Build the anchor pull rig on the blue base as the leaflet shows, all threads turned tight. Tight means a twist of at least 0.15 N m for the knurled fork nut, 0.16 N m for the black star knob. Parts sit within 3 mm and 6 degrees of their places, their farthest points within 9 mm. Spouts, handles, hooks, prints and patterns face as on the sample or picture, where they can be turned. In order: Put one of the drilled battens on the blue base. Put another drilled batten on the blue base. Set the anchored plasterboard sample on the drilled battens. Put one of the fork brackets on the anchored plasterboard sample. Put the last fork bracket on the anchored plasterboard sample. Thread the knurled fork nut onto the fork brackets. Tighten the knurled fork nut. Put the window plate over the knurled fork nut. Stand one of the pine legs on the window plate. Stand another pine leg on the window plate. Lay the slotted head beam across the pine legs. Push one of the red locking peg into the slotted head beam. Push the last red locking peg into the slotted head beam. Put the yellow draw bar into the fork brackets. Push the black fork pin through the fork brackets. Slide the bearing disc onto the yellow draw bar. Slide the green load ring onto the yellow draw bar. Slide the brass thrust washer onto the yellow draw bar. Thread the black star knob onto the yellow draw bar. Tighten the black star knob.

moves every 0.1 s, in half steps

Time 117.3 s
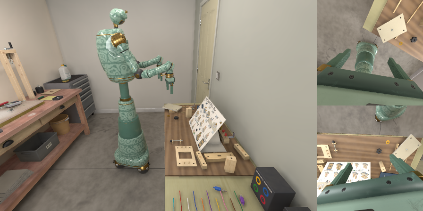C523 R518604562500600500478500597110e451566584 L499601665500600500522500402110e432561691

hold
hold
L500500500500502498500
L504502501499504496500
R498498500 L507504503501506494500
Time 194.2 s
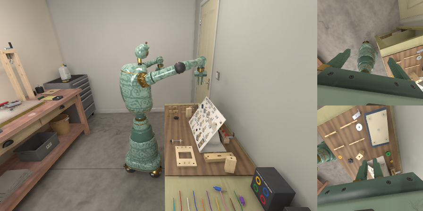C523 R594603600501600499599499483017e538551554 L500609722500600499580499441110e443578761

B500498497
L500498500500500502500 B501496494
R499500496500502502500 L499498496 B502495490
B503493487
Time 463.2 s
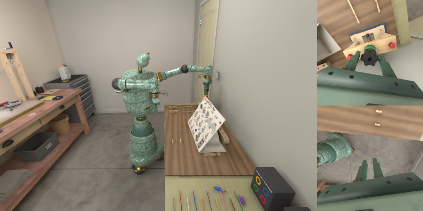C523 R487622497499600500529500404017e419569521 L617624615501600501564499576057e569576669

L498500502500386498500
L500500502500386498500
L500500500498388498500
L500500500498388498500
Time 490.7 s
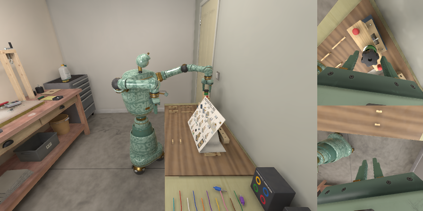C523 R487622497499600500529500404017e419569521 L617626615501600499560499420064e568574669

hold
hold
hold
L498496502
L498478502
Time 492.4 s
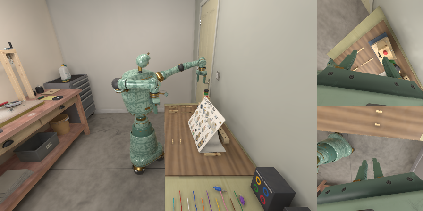C523 R487622497499600500529500404017e419569521 L611611651501600500560499420075e563577701

L500500500500500500500
hold
hold
hold
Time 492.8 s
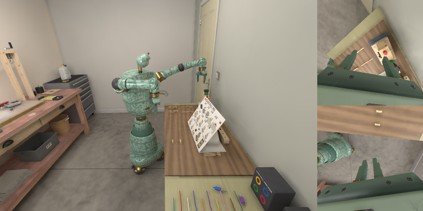C523 R487622497499600500529500404017e419569521 L611611651501600500560499420075e563577701

hold
hold
hold
hold
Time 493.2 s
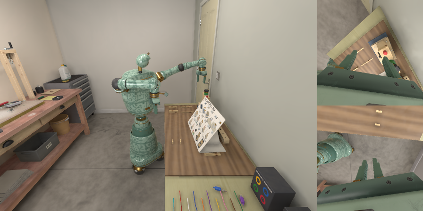C523 R487622497499600500529500404017e419569521 L611611651501600500561499420075e563577701

done
